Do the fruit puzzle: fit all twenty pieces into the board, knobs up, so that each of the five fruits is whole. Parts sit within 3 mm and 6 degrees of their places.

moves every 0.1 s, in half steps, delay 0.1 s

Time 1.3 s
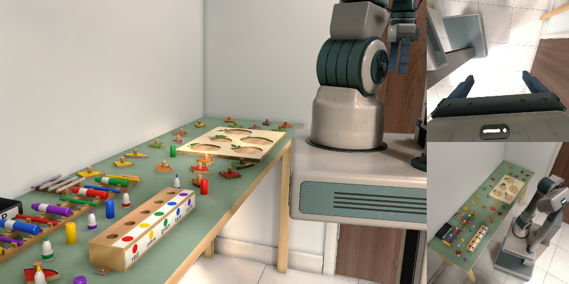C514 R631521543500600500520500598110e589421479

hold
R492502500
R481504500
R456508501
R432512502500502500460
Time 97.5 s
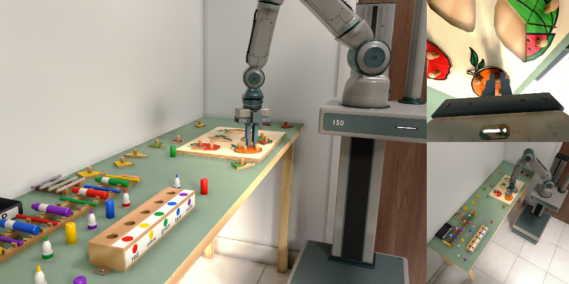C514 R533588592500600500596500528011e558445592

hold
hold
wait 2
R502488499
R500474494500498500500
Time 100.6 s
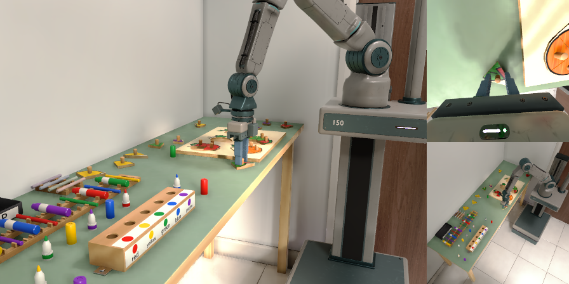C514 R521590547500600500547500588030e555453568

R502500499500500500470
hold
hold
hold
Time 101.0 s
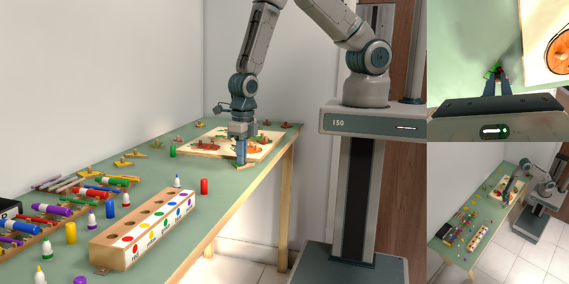C514 R522590547500600501547500588011e555453568

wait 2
R500488500
R501474502500502500500
R505454515500508500500
R509440535500516500500
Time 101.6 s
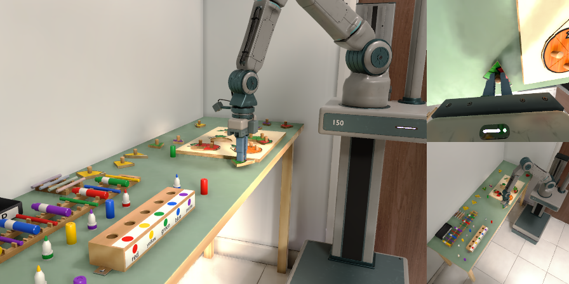C514 R522587547500600501548500588011e556451569

R519438568500532500500
R527450594500548500500e541450559
R531468614499562498500e536460562
R533484622499566498500e528470558
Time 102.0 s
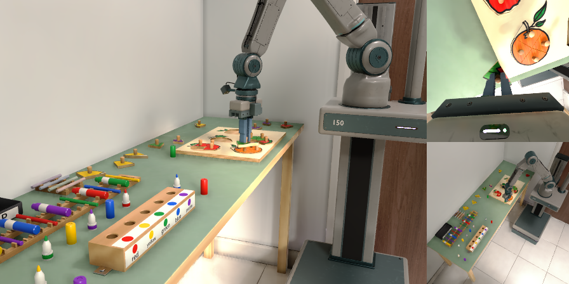C514 R526575562500600500569500573011e564441577

R534494625500568500500
R535498627500568500500
R534500624500566500500
R532504618502562499500
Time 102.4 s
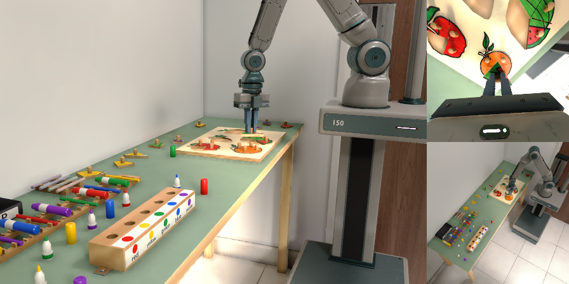C514 R533574591500600499596500527011e570435592

R527512603502554499500
R524524585500546500500
R516536560500532500500
R509544537500516500500
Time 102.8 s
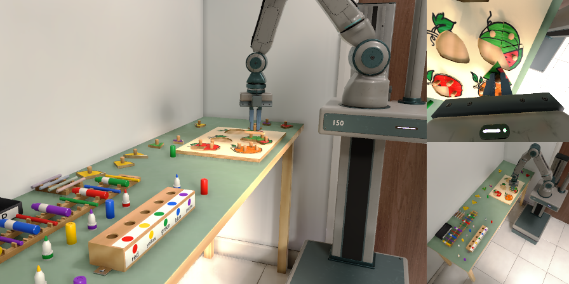C514 R538579609500600500600500494011e568437601

R503538516502506499500
R500526506
R500512500500500500500
hold
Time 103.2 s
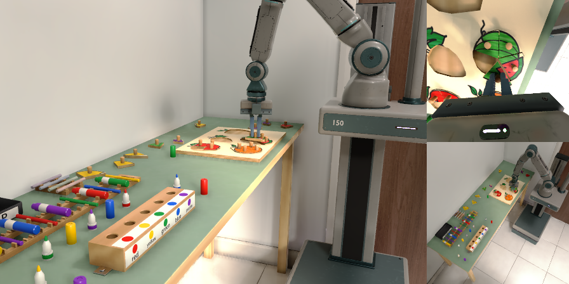C514 R539584611500600500600500491011e564441603

hold
hold
hold
R502504499
R502508499
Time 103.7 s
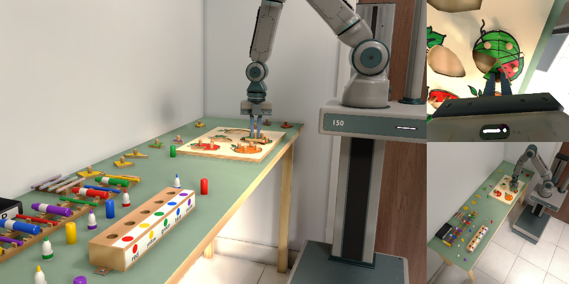C514 R539584611500600500600500492011e563442604

R502510499
R500508500
R501506504
R504504505
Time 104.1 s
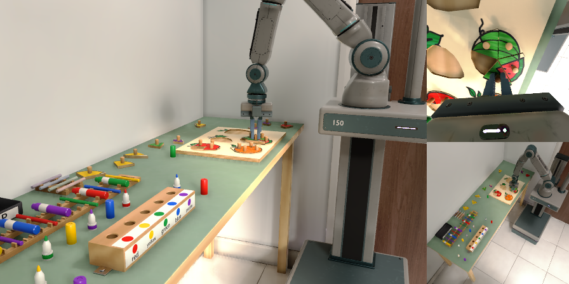C514 R539586611500600500600500492011e562443604

R503506503
R502508499
R499508498
R499506498
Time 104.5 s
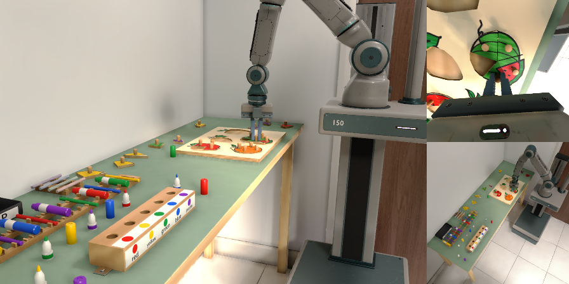C514 R539588611500600500600500492011e561444605

hold
R502502499
hold
hold
R502502499500500500519
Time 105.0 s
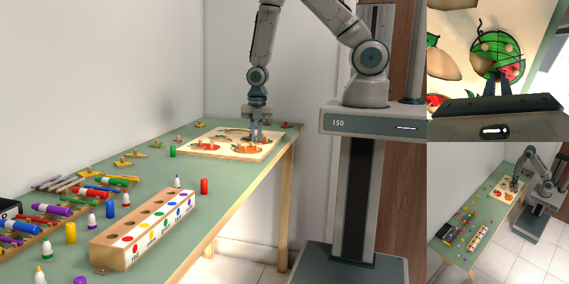C514 R539588611500600500600500492011e561444605

hold
hold
hold
hold
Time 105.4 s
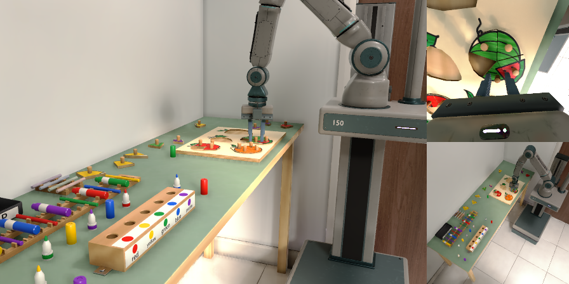C514 R540589611500600500600500492030e561444605

hold
R498488501
R498474499
R490456488500496500500
R480446475500492500500
R462450457500486500500e527472466
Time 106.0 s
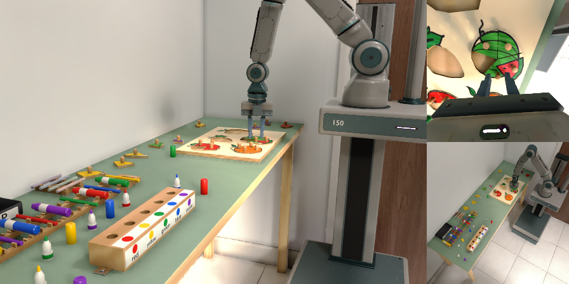C514 R539584610500600500600500493030e564441603

R452464446500480500500e510486465
R453478448500480500500e499496469
R461486455500484500500e494502475
R474492470500490500500
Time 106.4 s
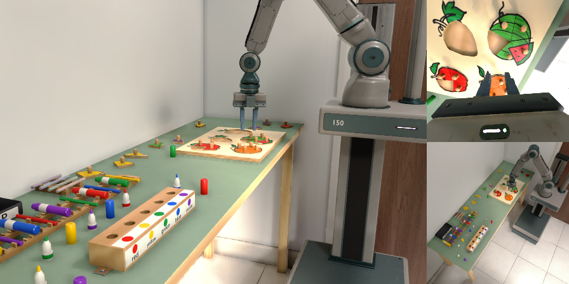C514 R529575600500600500600500506030e567437595

R484496482500494500500
R493500492
R499500496
hold
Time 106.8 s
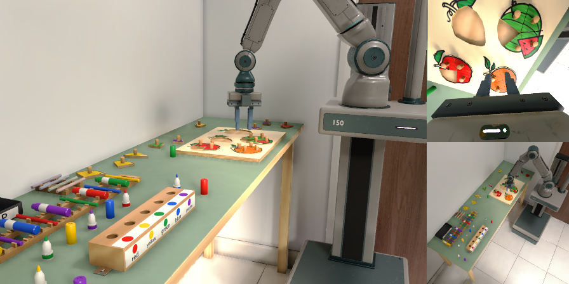C514 R526575596500600500600500510030e566438593

hold
B502500497
B507500488
B515500474
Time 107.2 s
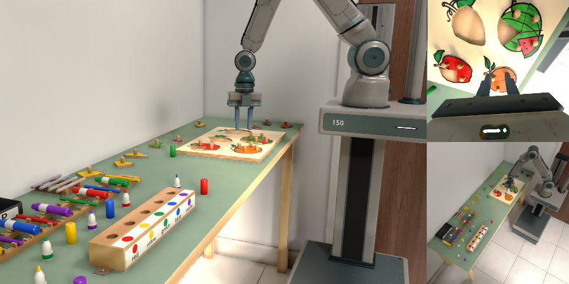C514 R526575596500600500600500509030e566437593

R498500501 B524499459
B532498446
B538498436
B542497430
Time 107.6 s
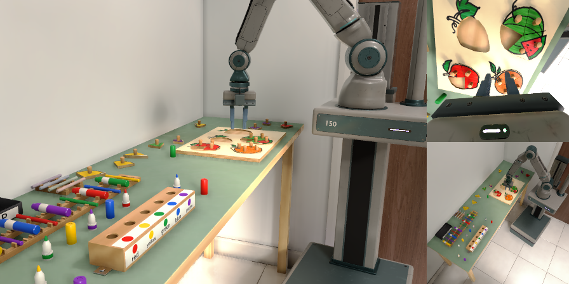C514 R522574600500600500600500497030e562437592

R500500500 B545497424
B547496420
B548496420
B547497423
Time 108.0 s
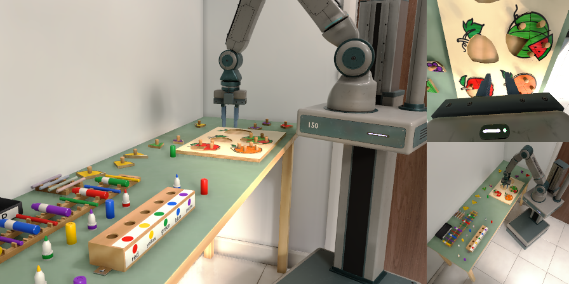C514 R514575608500600500597500475030e553437592

B544497429
B539497435
B534498442
B527498456
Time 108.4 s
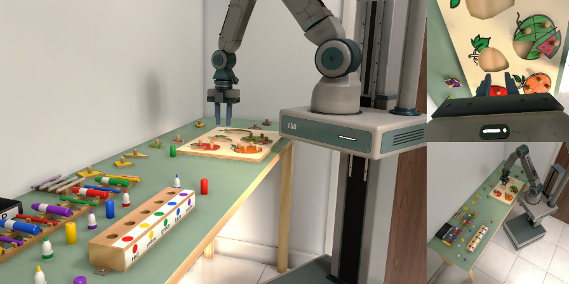C514 R509575617500600500590500456030e543437593

B519499470
B511499482
R500500500
R499500498
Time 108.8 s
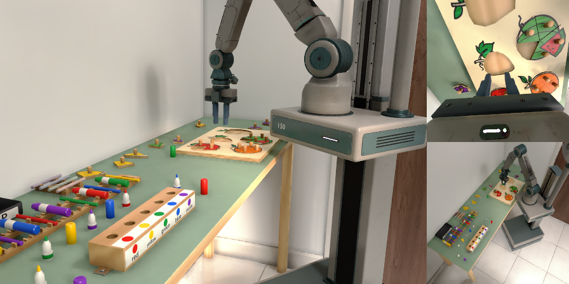C514 R507575620500600500586500449030e538437594

hold
hold
hold
R491500499500494500500 B500500500
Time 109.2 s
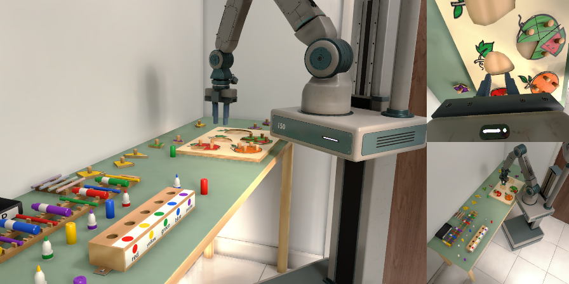C514 R507575620500600500586500449030e538438594

R480500496500488500500
R460502491500472500500
R444504488500456500500
R426504483500440500500
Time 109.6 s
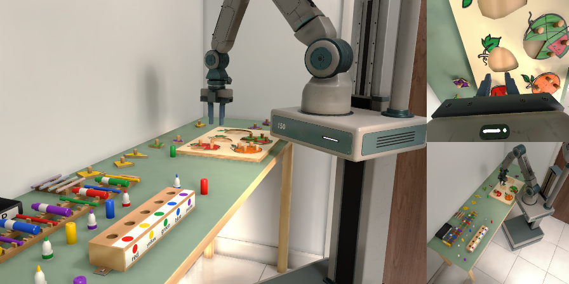C514 R500575618500600500594500466030e535439594

R414504480500430500500
R408504480500426500500
R408504480500426500500
R408504480500426500500e470536518
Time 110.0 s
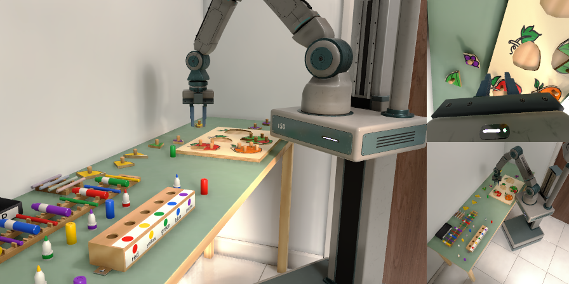C514 R485576615501600500600499509030e530443594

R408504480501424502500
R409504482501424502500
R409504482500426500500
R414508480500432500500
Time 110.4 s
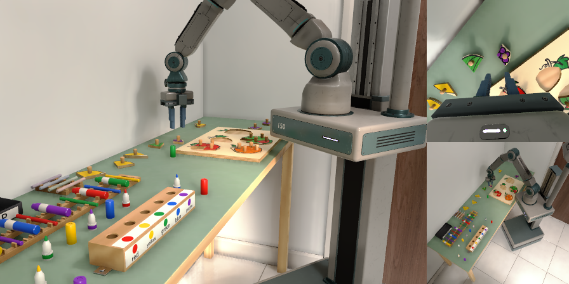C514 R466577611500600500581500559030e524451598

R424512484500440500500
R441518487501454502500
R455524491501470502500
R475526495500484500500
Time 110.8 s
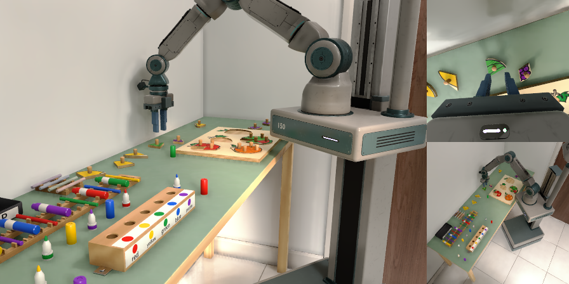C514 R451580607500600500551500586030e515462599

R491522499
R500512500
hold
hold
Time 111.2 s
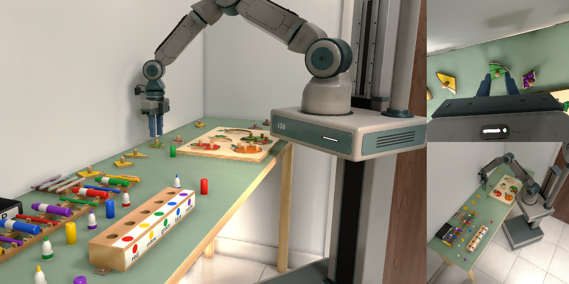C514 R450583607501600500548499588030e514465600

R502506499
R502516499
R502524499
R500526500
R502524499
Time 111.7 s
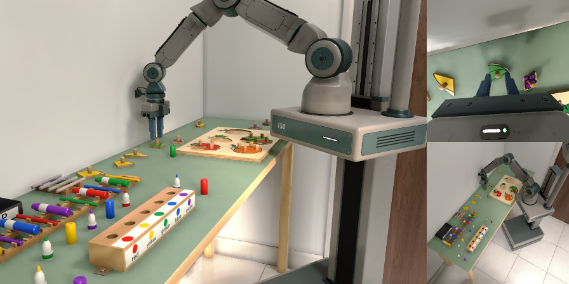C514 R450586607501600500548500588030e513467600

R500518500
R500510500
hold
hold
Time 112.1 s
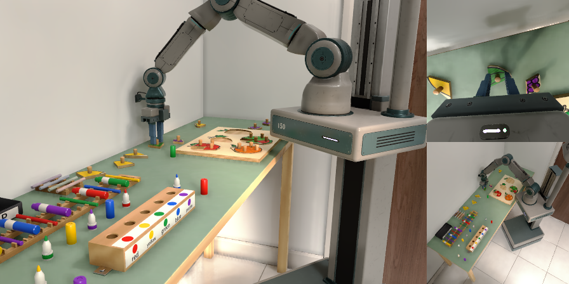C514 R450590607501600500548500587030e511469600

R500500500500500500470
hold
hold
hold
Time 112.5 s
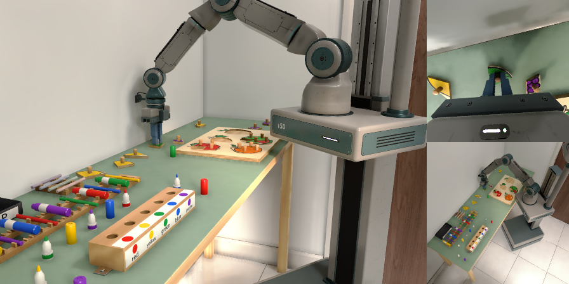C514 R450590607501600500548500587011e511469600

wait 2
R500488500
R504472501
R518450503501494502500e530462508
R537438505501486502500
